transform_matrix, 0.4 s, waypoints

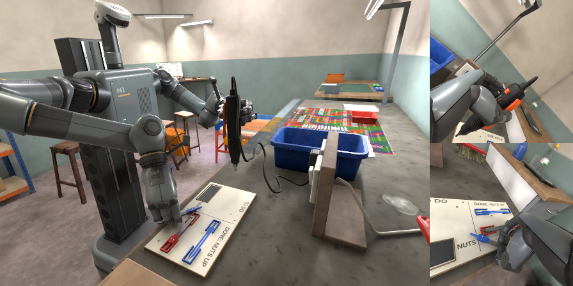R 531 -333 10, 5 10 -99, 63 -77 -5, 0, tips 17 32 108, 24 51 109, 6 45 64, -13 42 57. L 607 -134 224, 14 -99 -4, -99 -14 -3, 40, tips 17 -18 124, 26 -75 125, 6 -75 125, -14 -43 56. Base. Camera 816 -664 370, -42 83 -37, 90 43 -5
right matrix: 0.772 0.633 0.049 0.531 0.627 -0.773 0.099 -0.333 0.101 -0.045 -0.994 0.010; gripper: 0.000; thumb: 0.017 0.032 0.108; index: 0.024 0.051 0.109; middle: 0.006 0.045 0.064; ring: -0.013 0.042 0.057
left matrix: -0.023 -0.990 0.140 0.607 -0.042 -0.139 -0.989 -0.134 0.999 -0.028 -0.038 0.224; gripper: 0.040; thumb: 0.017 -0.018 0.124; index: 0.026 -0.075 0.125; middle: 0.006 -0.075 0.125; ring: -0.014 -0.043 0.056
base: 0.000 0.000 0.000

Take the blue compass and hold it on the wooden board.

right matrix: 0.668 0.743 0.030 0.547 0.739 -0.668 0.092 -0.336 0.088 -0.039 -0.995 0.031; gripper: 0.001; thumb: 0.018 0.041 0.104; index: 0.023 0.044 0.104; ring: -0.013 0.041 0.057
left matrix: -0.024 -0.990 0.140 0.631 -0.041 -0.139 -0.989 -0.221 0.999 -0.030 -0.037 0.217; gripper: 0.025; thumb: 0.020 -0.041 0.119; index: 0.024 -0.064 0.123; middle: 0.006 -0.064 0.121; ring: -0.013 -0.043 0.056
